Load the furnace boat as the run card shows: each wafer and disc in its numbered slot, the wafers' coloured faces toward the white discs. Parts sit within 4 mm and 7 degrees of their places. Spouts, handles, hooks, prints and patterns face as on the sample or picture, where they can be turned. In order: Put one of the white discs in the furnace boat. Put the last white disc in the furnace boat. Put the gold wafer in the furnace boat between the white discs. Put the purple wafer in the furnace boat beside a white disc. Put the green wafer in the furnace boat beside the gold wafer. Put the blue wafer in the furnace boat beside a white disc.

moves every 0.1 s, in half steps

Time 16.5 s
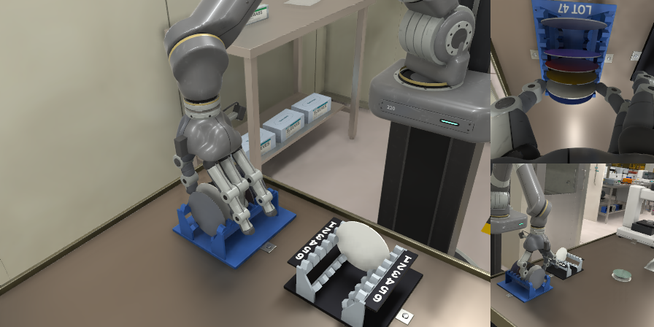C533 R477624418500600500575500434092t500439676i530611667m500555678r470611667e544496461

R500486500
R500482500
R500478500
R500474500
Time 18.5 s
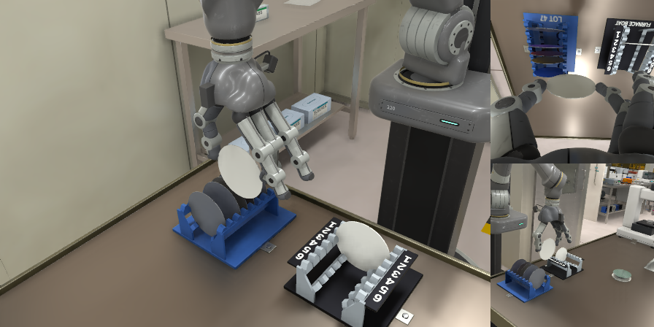C533 R494597404500600500575500434092t500439676i530611667m500555678r470611667e561486464

R590496441
R589498442
R587504441
R585512440
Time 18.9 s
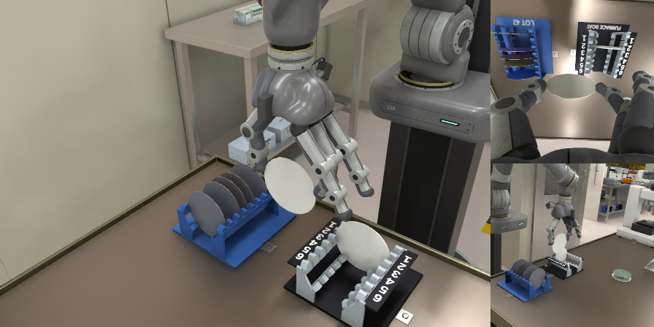C533 R514597391500600500575500434092t500439676i530611667m500555678r470611667e568485461

R579526439
R572544442
R555562454
R536574469
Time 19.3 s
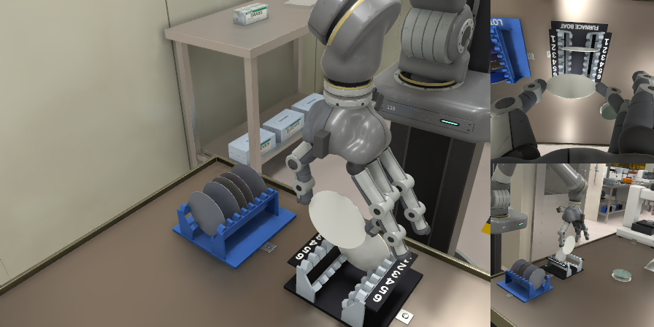C533 R529606379500600501575501434092t500439676i530611667m500555678r470611667e568487454

R517568485
R505554496
R499540502
R499530502
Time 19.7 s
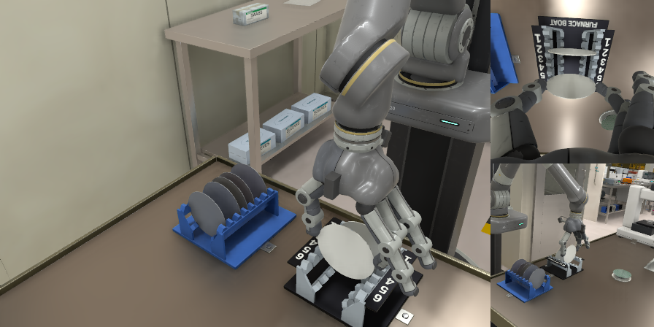C533 R532618377500600501575500434092t500439676i530611667m500555678r470611667e565491448

R498524499
R500520500
R499514502
R499510502
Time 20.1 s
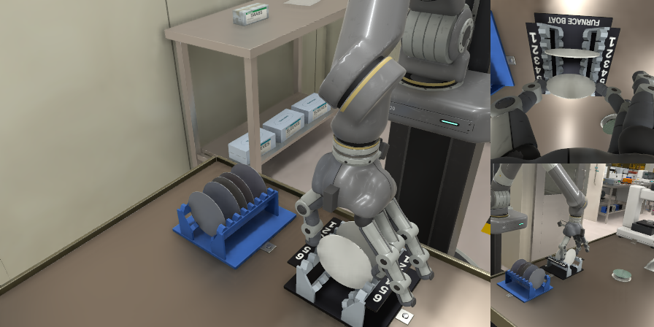C533 R531623377500600500575500434092t500439676i530611667m500555678r470611667e563492447

R500510500
R500512500
R500510500
R502508501
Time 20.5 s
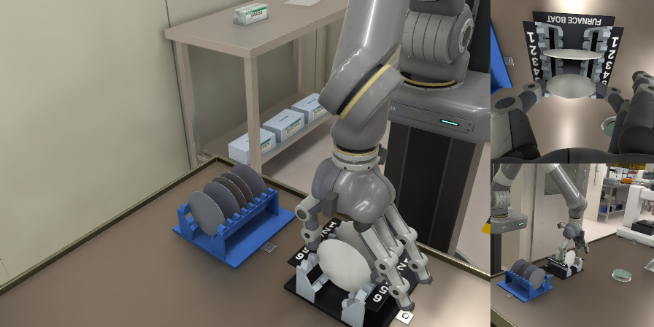C533 R531625377500600500575500434092t500439676i530611667m500555678r470611667e562493446

hold
R500502500
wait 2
Rt500503500m500496500
Rt500501500m500499500
Rt500499500m500501500
Rt500498500m500502500
Rt500496500m500503500
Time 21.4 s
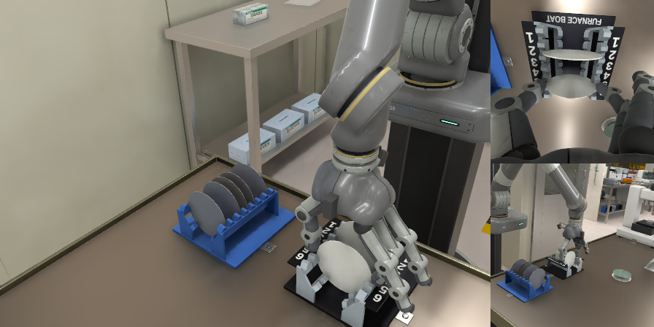C533 R531626377500600500575500434095t500438676i530611667m500557678r470611667e562493445

Rt500496500m500504500
Ri500501499m500504500r500501499
Rt500499500i500507495m500503500r500507495
Rt500501500i500510493r500510493
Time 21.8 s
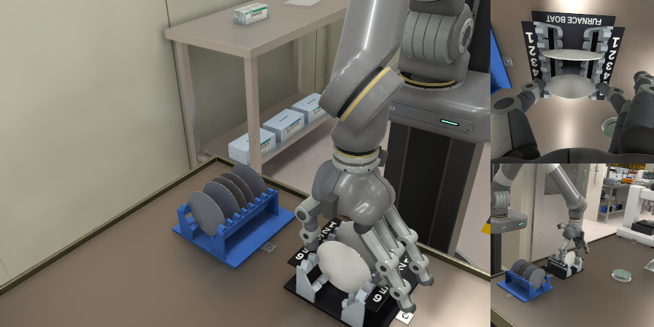C533 R531626377500600500575500434102t500435676i530615665m500560678r470615665e562493445

Ri500510492r500510492
R500498500i500506495r500506495
R500484500i500503497r500503497
R499466502i500505496r500505496
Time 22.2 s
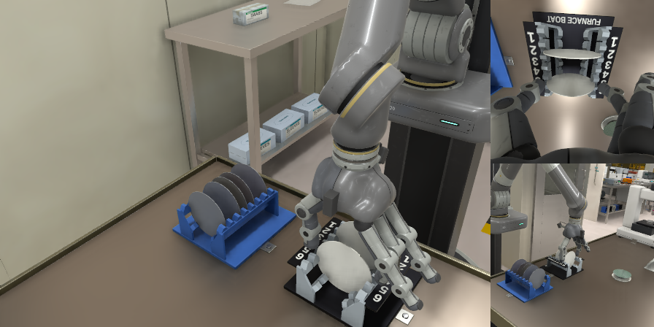C533 R531624377500600500575500434101t500436676i530621661m500561678r470620661e563493446

R489444510
R477430521
R457434539
R437448555
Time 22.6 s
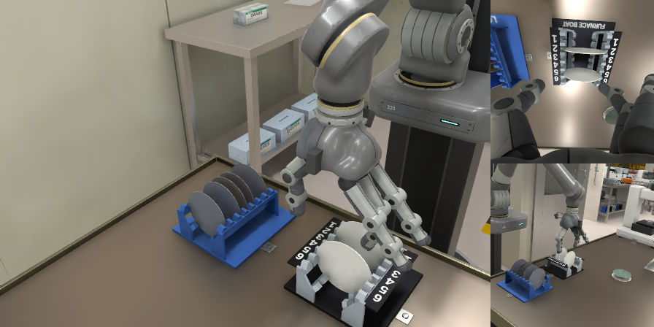C533 R524610383500600500575500434101t500436676i530625657m500561678r470625657e566488454

R423472565
R418488569
R419498572
R419500572
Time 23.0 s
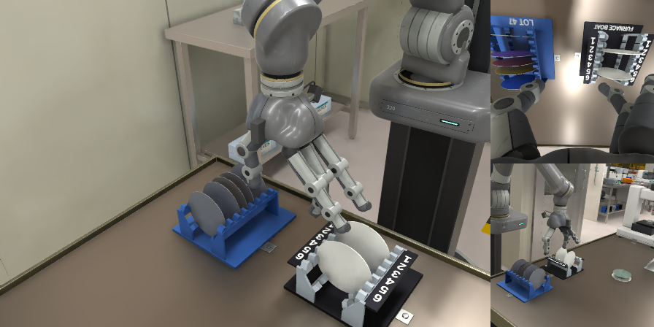C533 R507607398501600500575499434101t500436676i530625657m500561678r470625657e563486461

R419502572
R417504571
R420514570
R425526566
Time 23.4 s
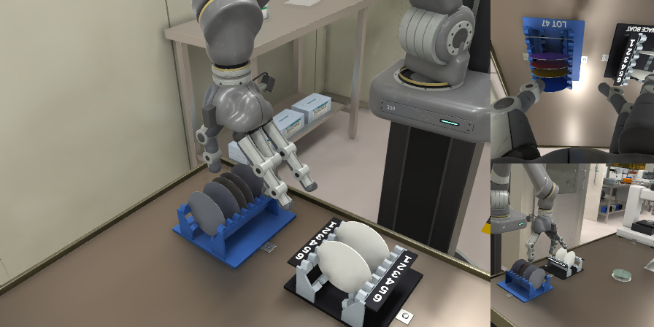C533 R489609414501600500575499434101t500436676i530625657m500561678r470625657e557488465

R440548554
R454564539
R476562520
R493548507
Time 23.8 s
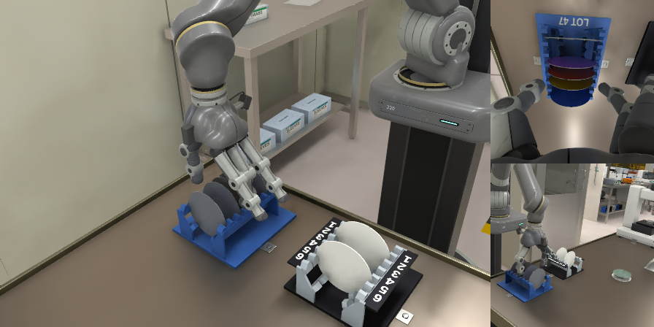C533 R481622421501600500575499434101t500436676i530625657m500561678r470625657e547493465

R502534501
R501522498
R500512500
hold
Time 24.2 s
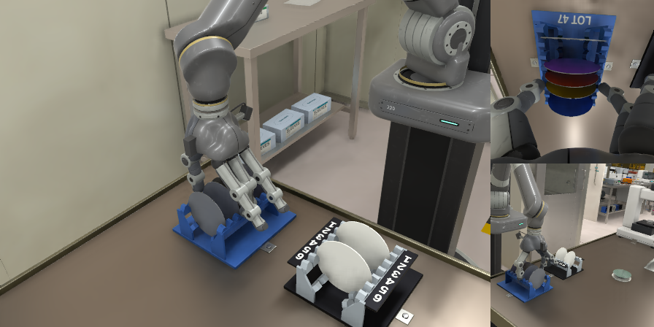C533 R481626421500600500575500434101t500436676i530625657m500561678r470625657e545495464

hold
hold
Rt500505500m500495500
hold
Rt500505500m500495500
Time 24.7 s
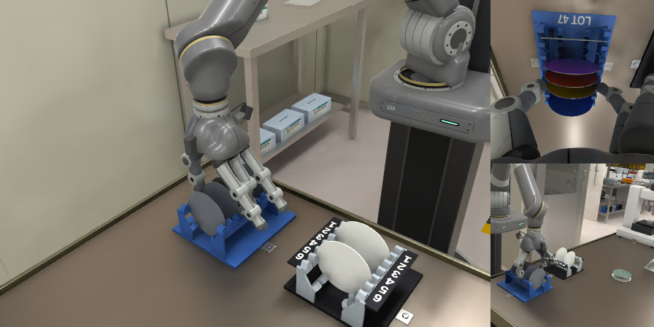C533 R481626421500600500575500434094t500439676i530625657m500557678r470625657e545495464

Rt500499500m500495500
Rm500499500
Rt500500501i500498502m500498500r500498502
Rt500502500i500497503m500497500r500497503
hold
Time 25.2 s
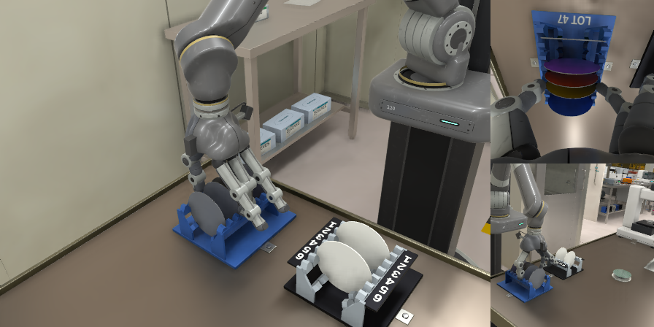C533 R481626421500600500575500434094t500438676i530624658m500556678r470624658e545495464

R500498500
R500496500i500499501m500497500r500499501
Ri500499501r500499501
R500496500
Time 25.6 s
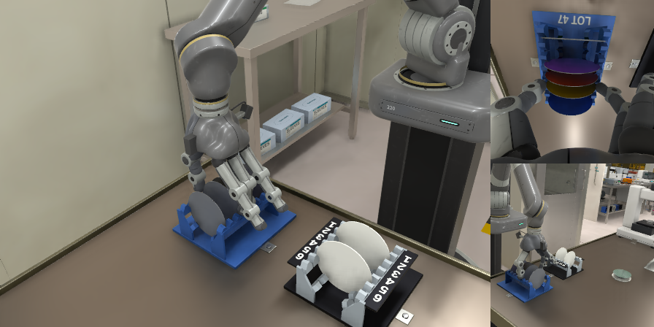C533 R481626421500600500575500434093t500439676i530622660m500555678r470622660e545495464

hold
R500496500
R500496500
R500494500
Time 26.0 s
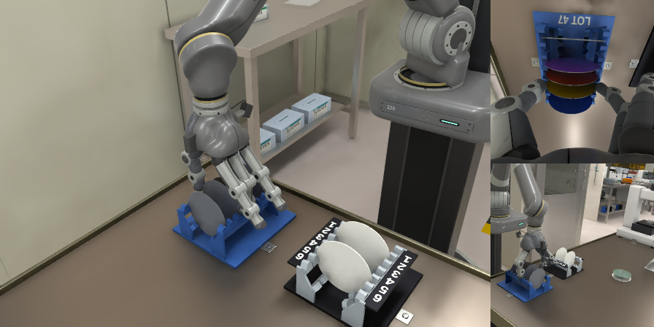C533 R481625421500600500575500434093t500439676i530621660m500555678r470621660e545495464

R500492500
R500490500
R500488500
R500484500
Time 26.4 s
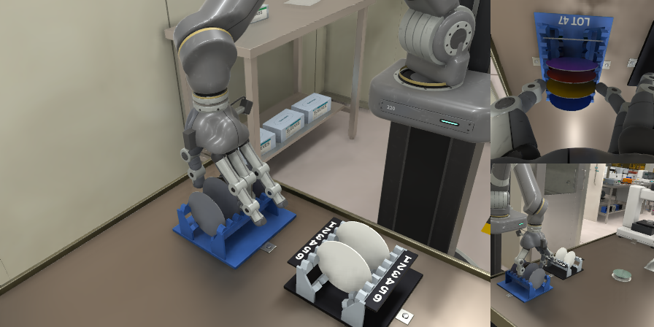C533 R481623421500600500575500434093t500439676i530621660m500555678r470621660e546494464

R500480500
R500476500
R500472500
R500472500
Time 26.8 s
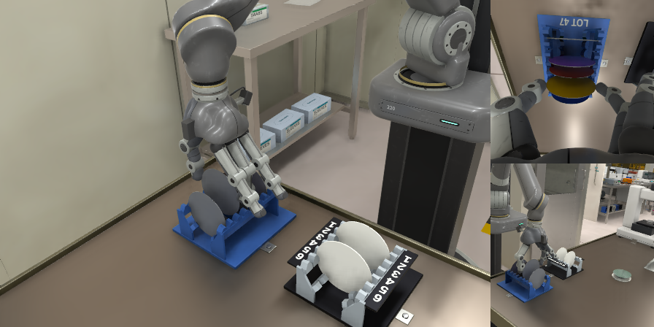C533 R481618421500600500575500434093t500439676i530621660m500555678r470621660e549492466

R500474500
R500478500
R500482500
hold
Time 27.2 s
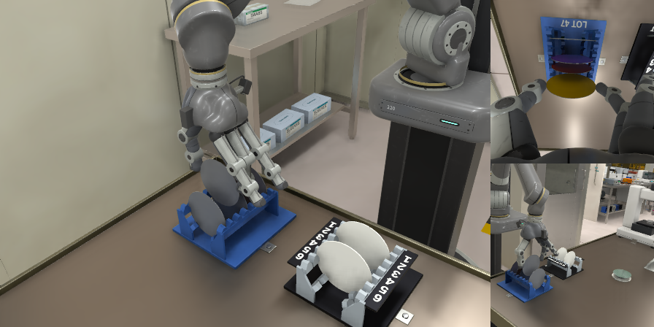C533 R481613421500600500575500434093t500439676i530621660m500555678r470621660e551491467

hold
hold
hold
R503484499
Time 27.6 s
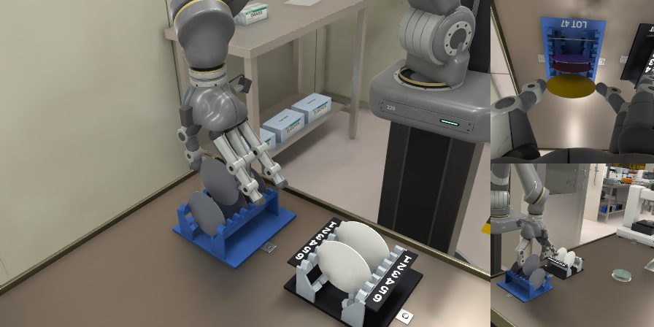C533 R481612421500600500575500434093t500439676i530621660m500555678r470621660e551491467

R506468494
R521450482
R538440467
R559444452
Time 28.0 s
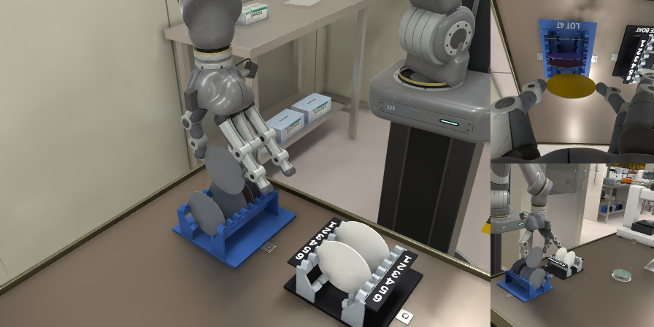C533 R485602417500600500575500434093t500439676i530621660m500555678r470621660e557487468

R575458446
R584476446
R591488449
R595496451
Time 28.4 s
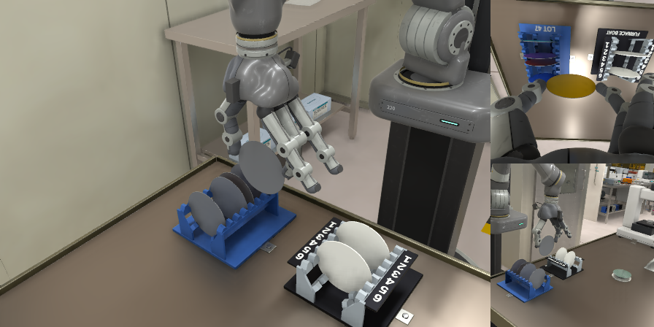C533 R503596406500600500575500434093t500439676i530621660m500555678r470621660e567483467

R597498452
R595504451
R591510449
R584526446
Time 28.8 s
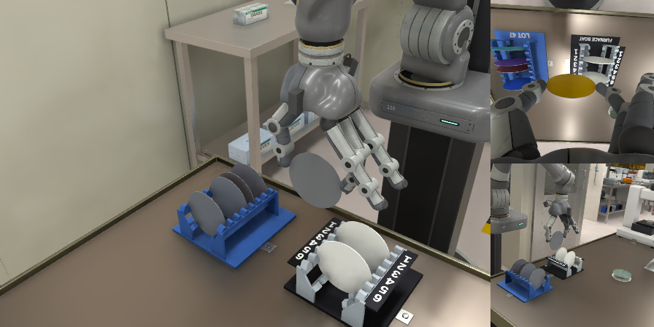C533 R524597395500600500575500434093t500439676i530621660m500555678r470621660e574482466

R575542446
R558562454
R538574467
R518568483
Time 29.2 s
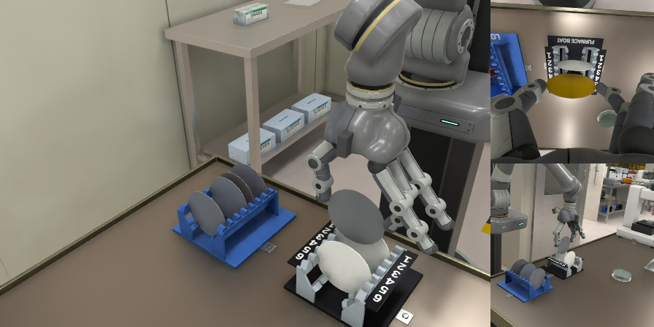C533 R537610385500600501575501434093t500439676i530621660m500555678r470621660e571485458

R505556496
R501542503
R499530502
R500524500
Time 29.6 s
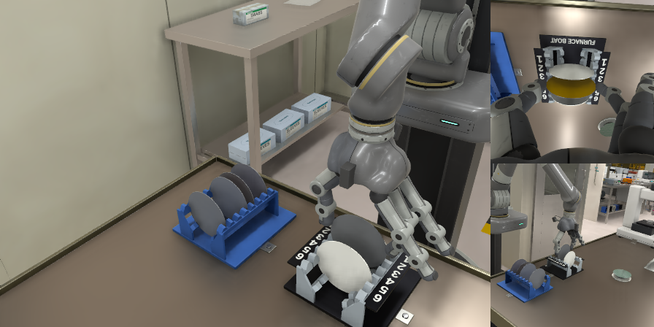C533 R538620384500600500575500434093t500439676i530621660m500555678r470621660e568487454

R500518500
R499514502
R499512502
R500512500
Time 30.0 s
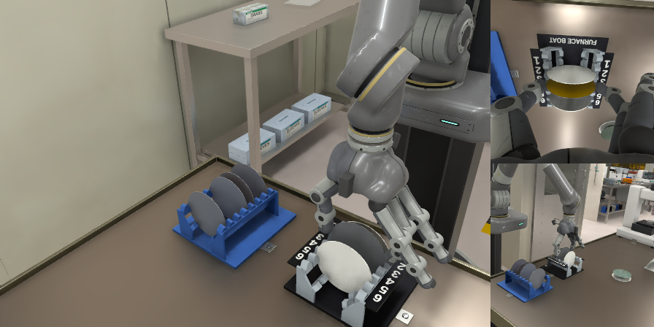C533 R538623384500600500575500434093t500439676i530621660m500555678r470621660e566488452

R500510500
R500510500
R500508500
R500504500
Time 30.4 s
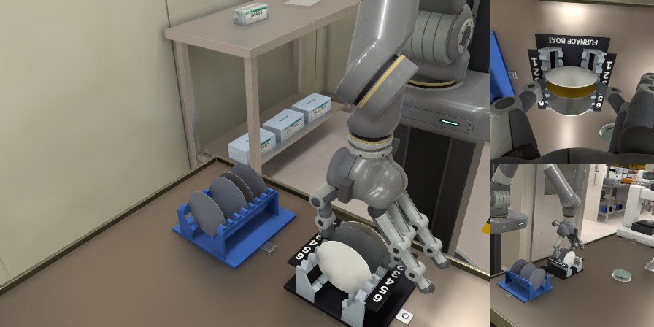C533 R538626384500600500575500434093t500439676i530621660m500555678r470621660e565489451

R500502500
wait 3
Rt500501500m500499500
Rt500499500m500501500
Rt500498500m500502500
Rt500496500m500504500
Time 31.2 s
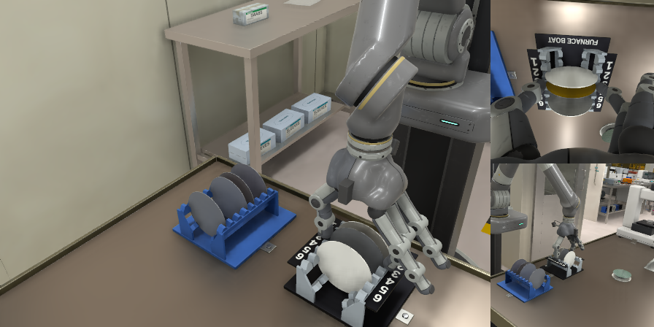C533 R538626384500600500575500434095t500438676i530621660m500557678r470621660e565489451

Rt500496500m500504500
Rt500498500i500501499m500504500r500501499
Rt500501500i500502498r500502498
Rt500501500i500503497r500503497
Ri500504496r500504496
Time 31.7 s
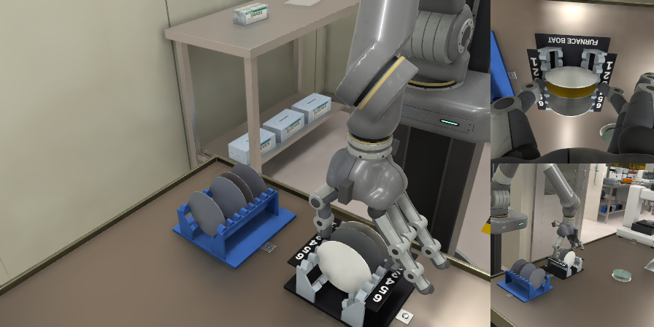C533 R538626384500600500575500434101t500436676i530620661m500561678r470620661e565489451

R500496500i500505496r500505496
R500484500
R499468502
R489444510
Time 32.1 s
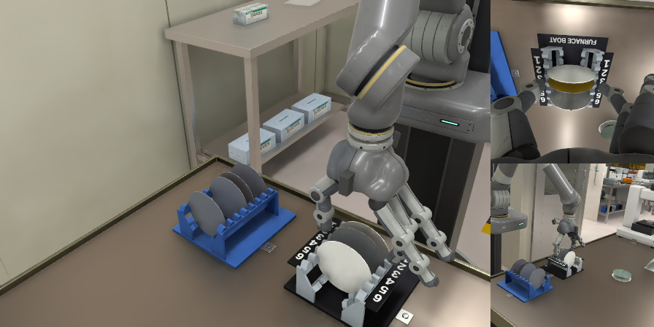C533 R538621384500600500575500434101t500436676i530625657m500561678r470625657e567488453

R477430521
R457434539
R437448555
R423470565
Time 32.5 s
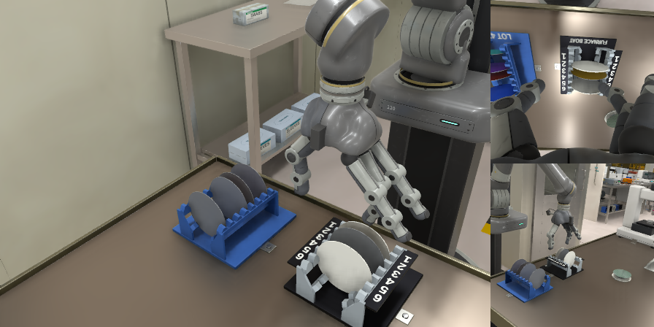C533 R527608394500600500575500434101t500436676i530625657m500561678r470625657e571483462

R420490570
R419498572
R419500572
R419500572
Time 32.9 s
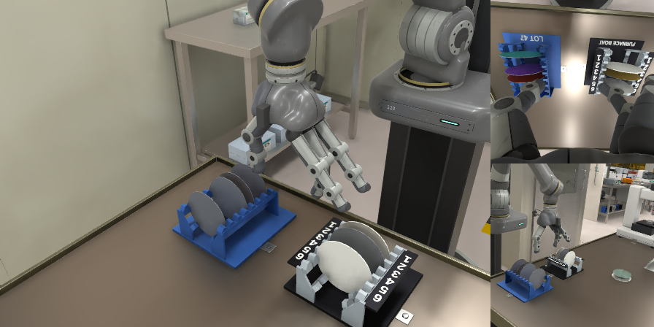C533 R509607410501600500575499434101t500436676i530625657m500561678r470625657e568483467

R417504571
R420514570
R425528566
R440548554
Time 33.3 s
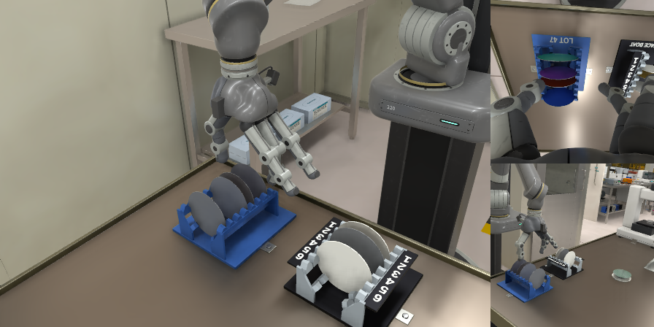C533 R492612425501600500575499434101t500436676i530625657m500561678r470625657e560485470

R457564539
R474560522
R491548506
R500534500
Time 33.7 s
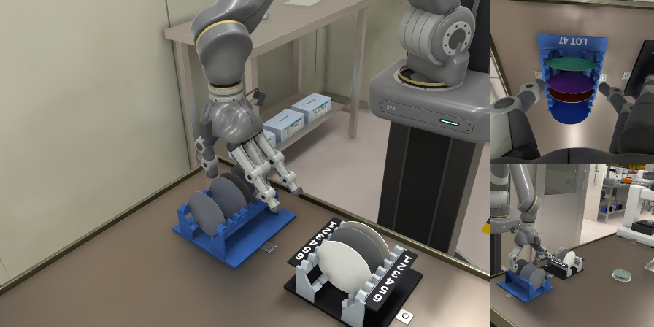C533 R487624429501600500575499434101t500436676i530625657m500561678r470625657e551490469

R501524498
hold
R502502501
hold
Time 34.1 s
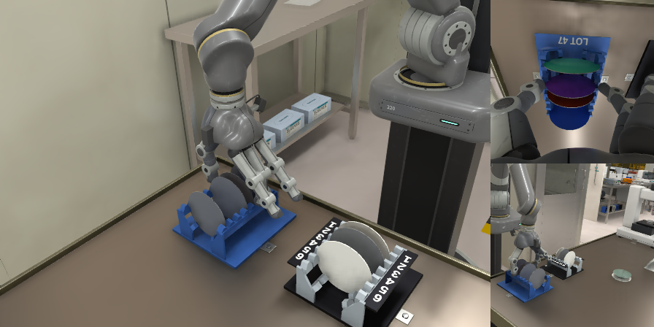C533 R487626429500600500575500434101t500436676i530625657m500561678r470625657e550491468

hold
Rt500505500m500495500
R500502500
Rm500495500
Rt500498500m500495500
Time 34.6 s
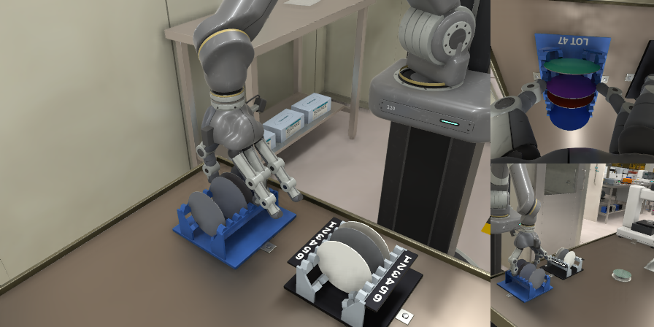C533 R487626429500600500575500434094t500439676i530625657m500557678r470625657e549491468

Rm500495500
Rt500501500i500498502m500498500r500498502
Ri500497503r500497503
Rt500504500m500498500
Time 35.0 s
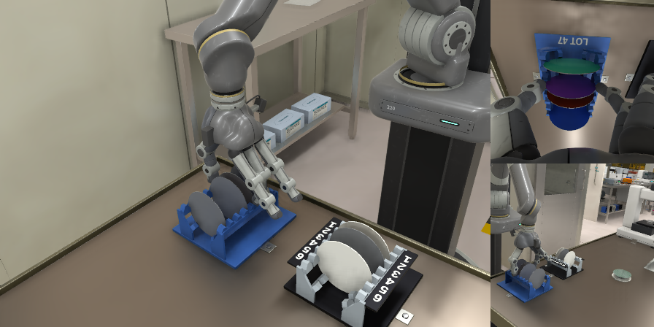C533 R487626429500600500575500434093t500438676i530623658m500555678r470623658e549491468

hold
Ri500498501r500498501
R500498500
hold
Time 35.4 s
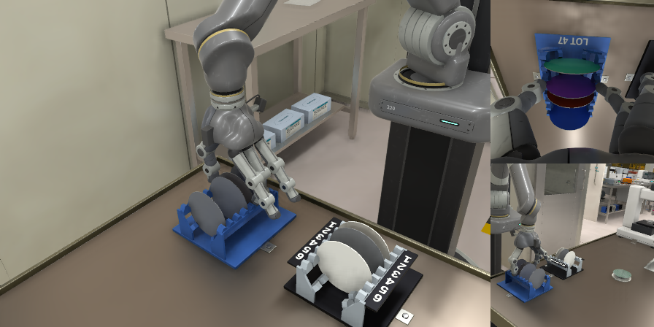C533 R487626429500600500575500434093t500439676i530620661m500555678r470620661e550491468

R500496500i500498502r500498502
hold
R502496501
R502496501
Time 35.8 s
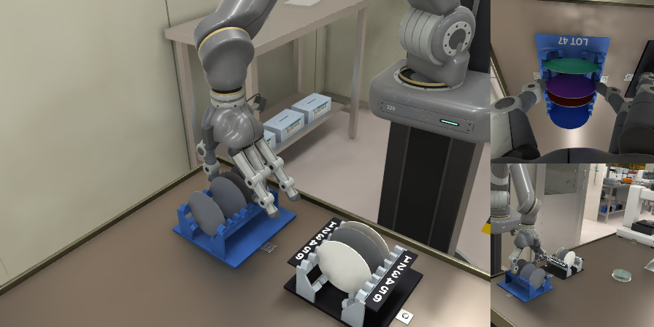C533 R487625429500600500575500434092t500439676i530619662m500555678r470619662e550491468

R500494500
R500494500
R500492500
R500490500
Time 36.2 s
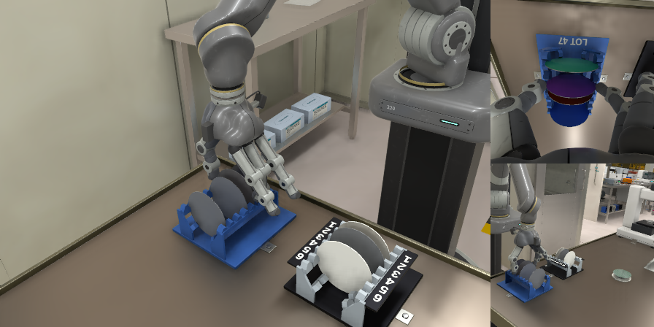C533 R487624429500600500575500434092t500439676i530618663m500555678r470618663e551490468

R500488500
R500486500
R500480500
R500476500
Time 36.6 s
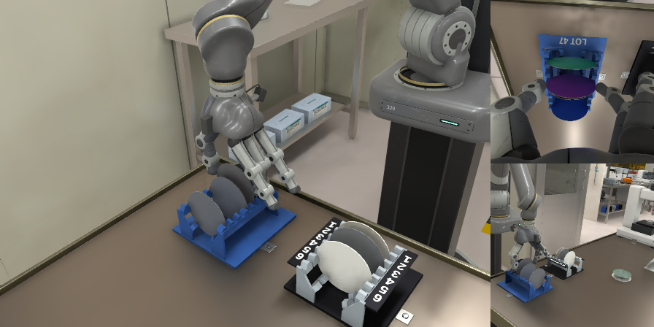C533 R487620429500600500575500434092t500439676i530618663m500555678r470618663e552489469

R500472500
R500472500
R498472499
R498478499
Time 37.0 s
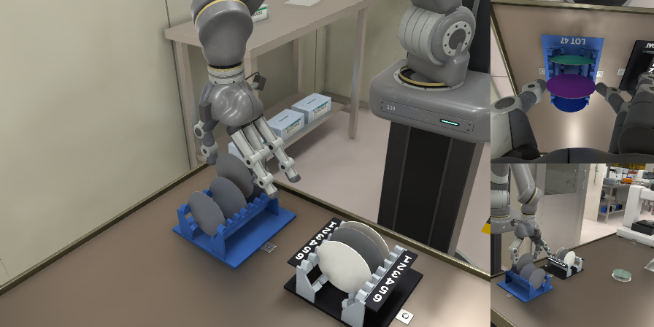C533 R487614429500600500575500434092t500439676i530618663m500555678r470618663e555487470

R500484500
R502492501
R500496500
hold
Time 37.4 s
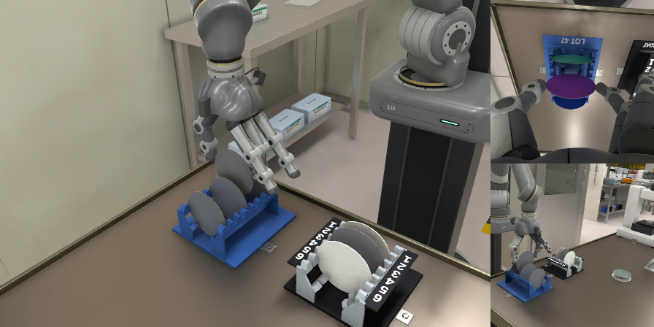C533 R487612429500600500575500434092t500439676i530618663m500555678r470618663e557487471

hold
R503486499
R508468495
R522450481
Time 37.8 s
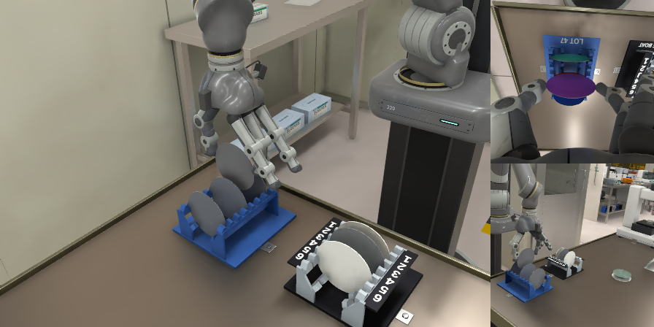C533 R489608428500600500575500434092t500439676i530618663m500555678r470618663e558486471

R537440464
R552446448
R560458431
R560474417
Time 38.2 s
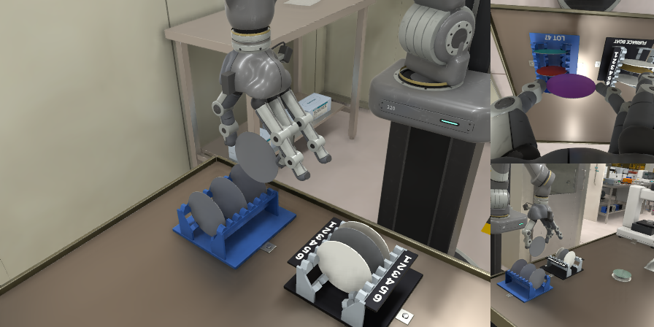C533 R500597415500600500575500434092t500439676i530618663m500555678r470618663e567482471

R553488408
R549496403
R548500402
R549504403
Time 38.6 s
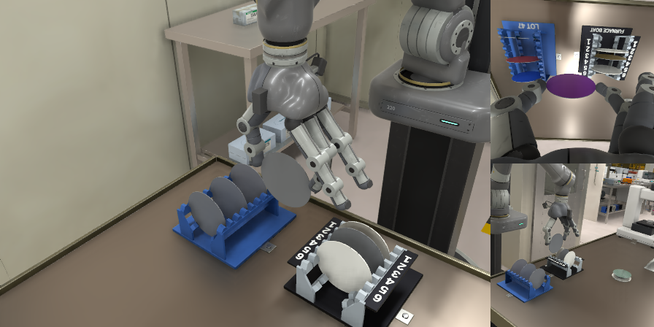C533 R511596394500600501575500434092t500439676i530618663m500555678r470618663e567484464

R553510408
R560524417
R562540428
R553560446
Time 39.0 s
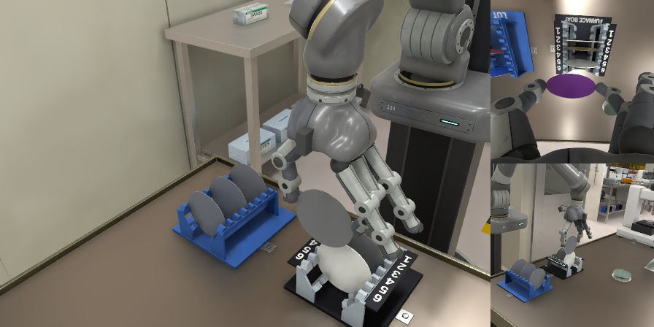C533 R524603376500600501575500434092t500439676i530618663m500555678r470618663e565488455

R540572464
R521570482
R506558494
R499544502
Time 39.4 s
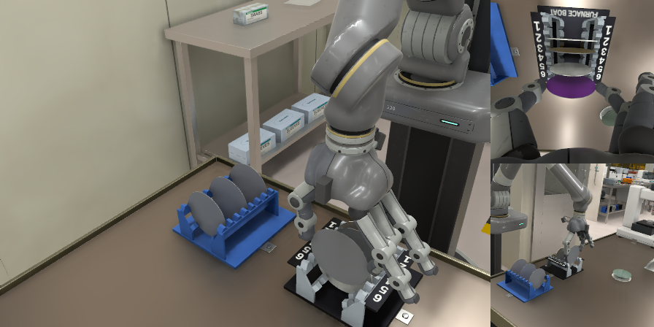C533 R528617373500600501575500434092t500439676i530618663m500555678r470618663e562492447

R499532502
R499524502
R500518500
R500514500
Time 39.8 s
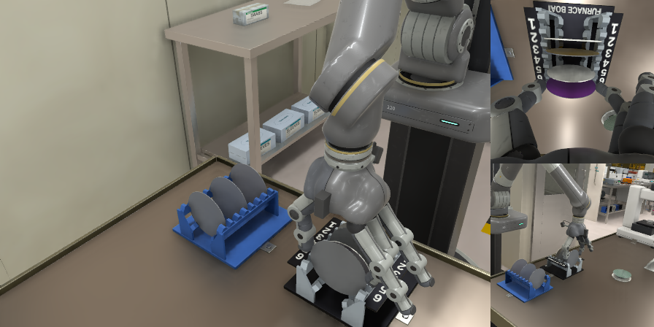C533 R528622373500600500575500434092t500439676i530618663m500555678r470618663e560494445

R500512500
R501512503
R501512503
R500510500
